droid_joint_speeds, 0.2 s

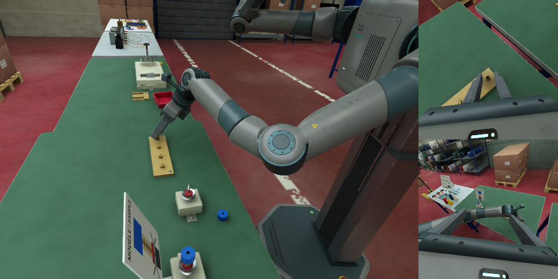R joints 82 31 -34 141 -99 90 68, 467 -25 466, 47 71 -53, 66 -68 -33, 128. L joints 56 13 -58 83 -147 78 37, 782 13 41, 52 -16 -84, -30 -95 -1, 34. Torso joints 780. Camera 631 749 496, -5 -84 -54, -100 1 6

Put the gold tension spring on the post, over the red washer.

[0.00, 0.00, 0.00, 0.00, 0.00, 0.00, 0.00, 0.00, -0.01, 0.01, 0.00, 0.01, 0.00, -0.01, 0.00, 0.73, 0.000]
